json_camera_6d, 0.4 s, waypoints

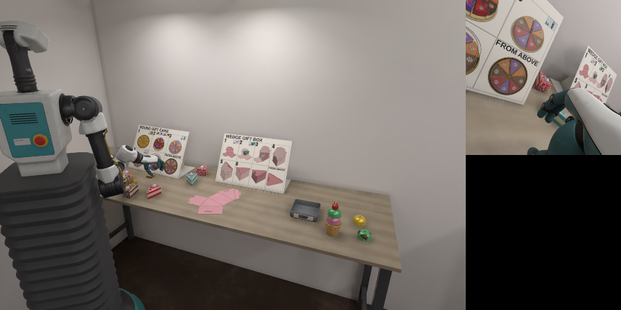R -442 94 1673, 25 82 52, 76 -50 42, 46, tips 15 17 124, 24 77 125, 6 78 125, -10 40 66, -21 39 60. Base. Camera 789, -1 -93 -36
{"arm": {"position": [-0.442, 0.094, 1.673], "rotation": [-0.604, -0.287, 0.743, 0.756, -0.500, 0.422], "gripper": 0.046, "thumb": [0.015, 0.017, 0.124], "index": [0.024, 0.077, 0.125], "middle": [0.006, 0.078, 0.125], "ring": [-0.010, 0.040, 0.066], "little": [-0.021, 0.039, 0.060]}, "base": [0.000, 0.000, 0.000]}

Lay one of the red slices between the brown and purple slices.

{"arm": {"position": [-0.442, 0.094, 1.673], "rotation": [-0.604, -0.287, 0.743, 0.756, -0.501, 0.421], "gripper": 0.046, "thumb": [0.015, 0.017, 0.124], "index": [0.024, 0.077, 0.125], "middle": [0.006, 0.078, 0.125], "ring": [-0.010, 0.040, 0.066], "little": [-0.021, 0.039, 0.059]}, "base": [-0.010, -0.074, -0.079]}
